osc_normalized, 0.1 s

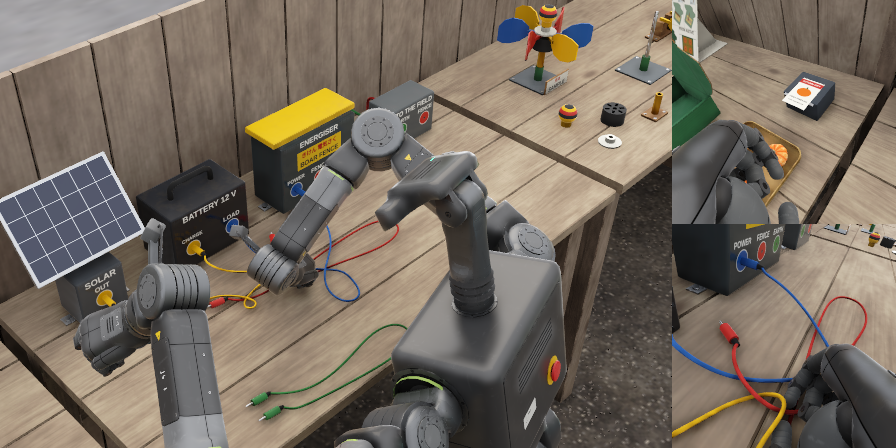R 521 -156 -2, 40 -14 -90, -20 -98 7, 5, tips 17 33 105, 18 61 108, 7 44 74, -10 40 66, -21 39 60. L 468 338 287, 21 -37 -90, -77 -64 8, 12, tips 17 -28 106, 17 -66 108, 6 -43 74, -10 -40 66, -21 -39 59. Base. Camera -244 975 1236, 38 -68 -63, -87 -49 0

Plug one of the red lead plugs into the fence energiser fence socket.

[0.000, 0.000, 0.000, 0.000, 0.000, 0.000, 0.88, 0.005, -0.001, 0.006, 0.000, 0.000, 0.000, 0.000, 0.000, 0.000, 0.000, 0.000, 0.000, 0.000, 0.000, 0.000, 0.000, 0.000, 0.000, 0.000, 0.000, 0.000, 0.75, 0.000, 0.000, 0.000, 0.000, 0.000, 0.000, 0.000, 0.000, 0.000, 0.000, 0.000, 0.000, 0.000, 0.000, 0.000, 0.000, 0.000, 0.000]
